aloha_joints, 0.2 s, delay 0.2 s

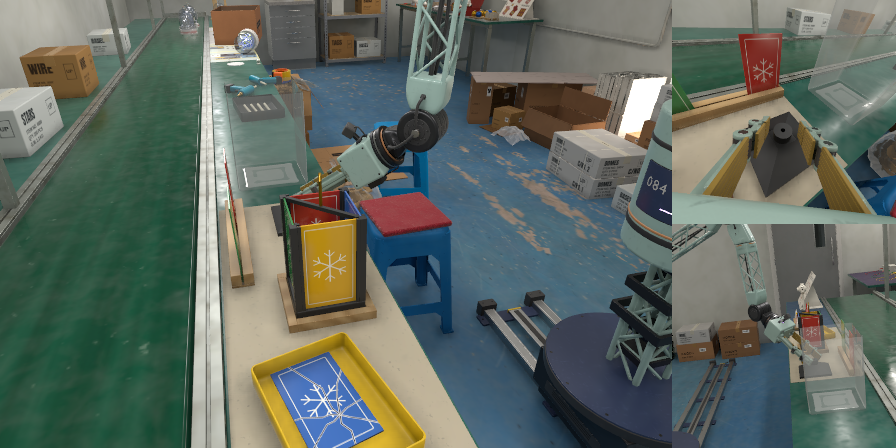R joints 7 59 116 -148 50 -3, 907 -254 67, 64 -49 -58, -61 -80 0, 57. Torso joints 160. Base. Camera 1063 739 551, -20 -85 -49, -97 24 -2
[0.130, 1.033, 2.025, -2.583, 0.875, -0.060, 0.32, 0.160, 0.000, 0.000, 0.000]

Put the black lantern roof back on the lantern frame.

[0.130, 1.033, 2.025, -2.583, 0.876, -0.060, 0.00, 0.160, 0.000, 0.000, 0.000]
